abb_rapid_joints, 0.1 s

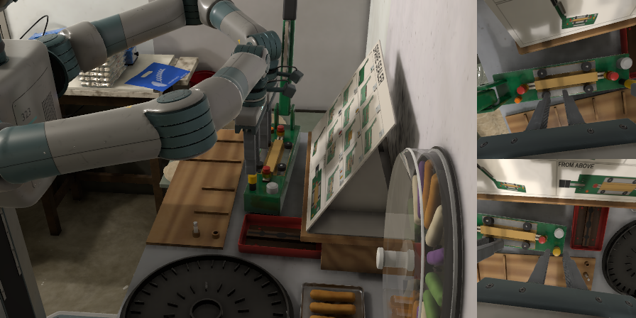R joints 103 3 -97 86 -77 84 -92, 579 97 132, 0 0 -100, -12 -99 0, 31. L joints 101 47 -101 105 -84 85 -131, 596 271 97, 0 0 -100, -13 -99 0, 30. Torso joints 664. Base. Camera 689 -1047 870, -10 84 -53, 99 10 -3
T_ROB_R: MoveAbsJ [102.6,3.4,-97.4,86.1,-77.2,84.2,-91.6], vmax, fine, tool0;
T_ROB_R: g_MoveTo 31.3;
T_ROB_L: MoveAbsJ [100.8,47.4,-100.7,105.1,-84.0,85.3,-130.5], vmax, fine, tool0;
T_ROB_L: g_MoveTo 30.3;
Set_torso [664.2];
Set_base [0.0,0.0,0.0];

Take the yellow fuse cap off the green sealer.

T_ROB_R: MoveAbsJ [102.6,3.7,-97.4,86.3,-77.3,84.2,-91.6], vmax, fine, tool0;
T_ROB_L: MoveAbsJ [100.8,47.3,-100.6,105.2,-84.0,85.3,-130.4], vmax, fine, tool0;
